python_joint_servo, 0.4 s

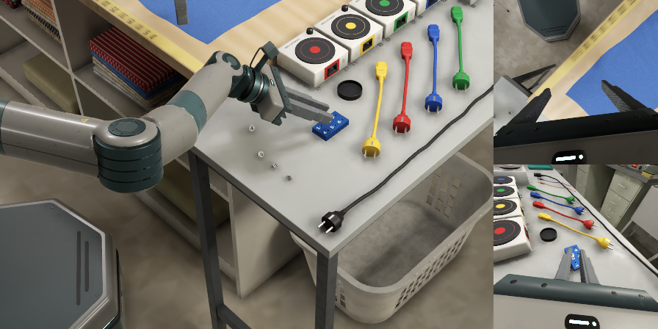R joints 98 36 -111 102 -144 56 86, 815 -171 46, 80 7 -60, 8 -100 0, 18. L joints 101 37 -85 110 103 -98 74, 550 161 129, 0 0 -100, 0 100 0, 128. Torso joints 594. Camera 546 -1374 1235, 6 67 -74, 99 -13 -4
right.servo_j([1.715, 0.622, -1.936, 1.774, -2.506, 0.969, 1.509])
right.gripper.move(0.018)
left.servo_j([1.770, 0.647, -1.476, 1.916, 1.793, -1.718, 1.294])
left.gripper.move(0.128)
torso.move(0.594)

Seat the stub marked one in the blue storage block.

right.servo_j([1.827, 0.614, -1.874, 1.608, -1.751, 1.237, 1.190])
right.gripper.move(0.024)
left.servo_j([1.770, 0.647, -1.476, 1.916, 1.792, -1.718, 1.294])
